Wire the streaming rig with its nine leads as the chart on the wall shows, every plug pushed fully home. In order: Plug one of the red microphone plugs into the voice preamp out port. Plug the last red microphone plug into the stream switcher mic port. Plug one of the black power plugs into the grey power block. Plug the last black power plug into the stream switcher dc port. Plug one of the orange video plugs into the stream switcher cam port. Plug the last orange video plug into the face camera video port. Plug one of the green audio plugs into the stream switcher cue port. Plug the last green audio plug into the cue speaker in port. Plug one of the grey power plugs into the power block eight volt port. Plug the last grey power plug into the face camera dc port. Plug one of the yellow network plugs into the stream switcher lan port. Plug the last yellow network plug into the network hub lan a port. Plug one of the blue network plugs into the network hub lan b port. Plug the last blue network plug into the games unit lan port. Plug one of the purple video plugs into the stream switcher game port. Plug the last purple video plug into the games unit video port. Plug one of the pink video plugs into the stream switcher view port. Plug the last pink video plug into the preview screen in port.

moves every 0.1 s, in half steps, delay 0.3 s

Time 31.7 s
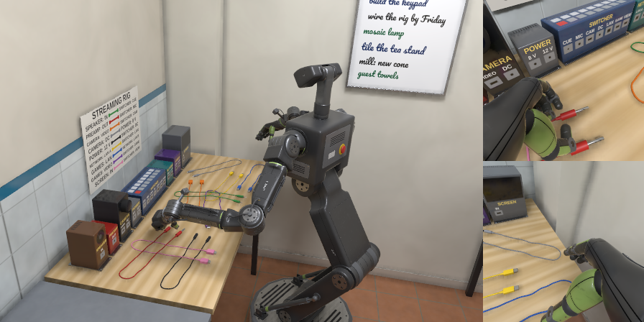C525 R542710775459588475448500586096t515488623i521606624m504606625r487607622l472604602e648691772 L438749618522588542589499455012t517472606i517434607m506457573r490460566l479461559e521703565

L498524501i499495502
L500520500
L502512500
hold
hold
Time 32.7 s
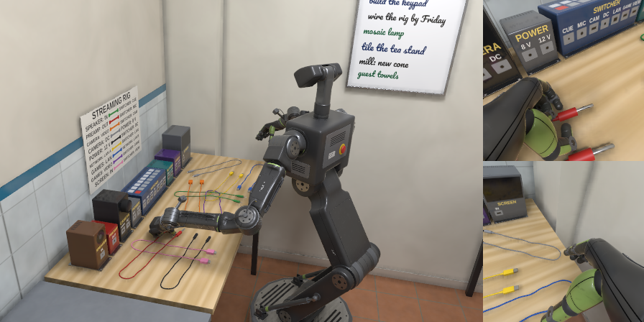C525 R542710775459588475448500586096t515488623i521606624m504606625r487607622l472604602e648691772 L435758620520588542590500456013t518473606i517433607m506457574r490460566l478461559e518707570

Li500499501
hold
Lt499498501i500503501
L504504499t499496500i500505500
Lt500495500
L502504499i501505500
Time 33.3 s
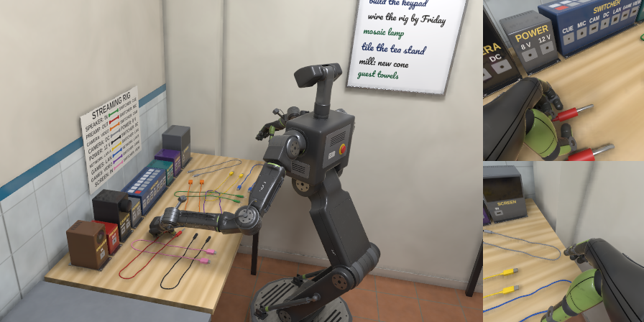C525 R542710775459588475448500586096t515488623i521606624m504606625r487607622l472604602e648691772 L435758620520589542590500456013t518473606i517433608m506457574r490460566l478461559e518707570

Li501505500
Li501505500
Lt499503500i500505500
Lt499500500i500502500
Lt500492497i501508496m500500498r500499498l501500499
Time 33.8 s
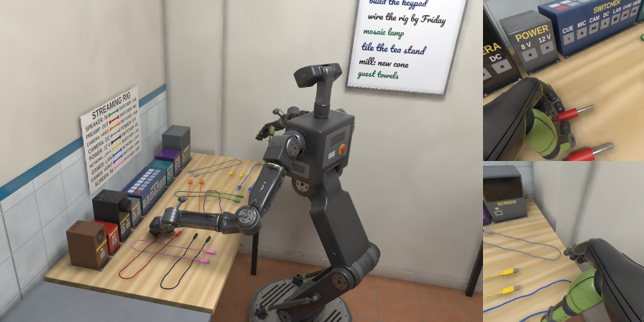C525 R542711775459588475448500586096t515488623i521606624m504606625r487607622l472604602e648691772 L435758620520589542590500456005t518468606i519440608m506457574r490460566l478461559e518707570

L504502499t502484493i503513492m500500497r500500497l501500497
L502488499t502481491i504516490m500500497
L502472500m500500497r500500497l501500497
L500454500t501485493i503513493m500500497r500500497l501499498e498476481
L502448499500498500500t501490495i502510495m500500497r500500497l501499498
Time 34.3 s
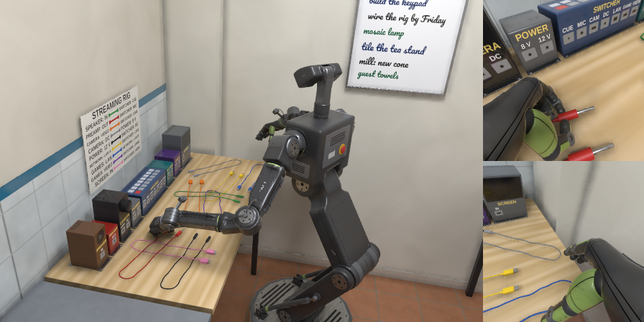C525 R542711775459588475448500586096t515488623i521606624m504606625r487607622l472604602e648691772 L435758620521589542590500456001t518467605i519444607m506457572r490460564l479461557e518707570

L499446494500492500500t500492496i501508496m500500497r500500497l500500498
L497448487500484500500m500500497l500500498
L494460480500474500500m500500497r500499497l500500498
L491476475498468500500
L492488473498464500500m500500497r499499498l500499499
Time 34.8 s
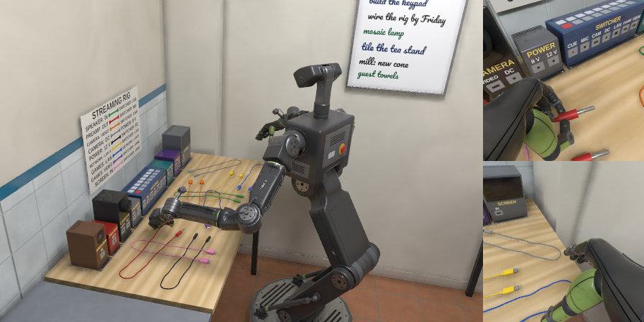C525 R541711775459588475448500586096t515488623i521606624m504606625r487607622l472604602e648691772 L435746619519589542591500460001t518466606i518443608m507456567r491460559l479460554e519702565

L490490473500462500500
L490492471500464500500
L490492471498464500500m500498499r500498499l500499499
L492494473498464500500
L492494473498462500500
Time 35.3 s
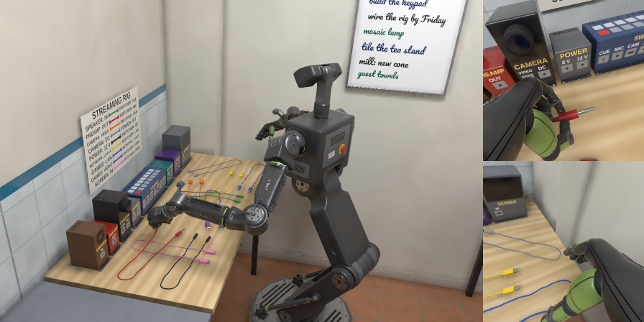C525 R541711775459588475448500586096t515488623i521606624m504606625r487607622l472604602e648691772 L431742613505589546599500490001t518466606i518443608m507456563r490459557l479459552e524700561

L490492473498462500500
L490492473498462500500
L490494473498464500500
L490494473498464500500
L490496473498464500500e497516514
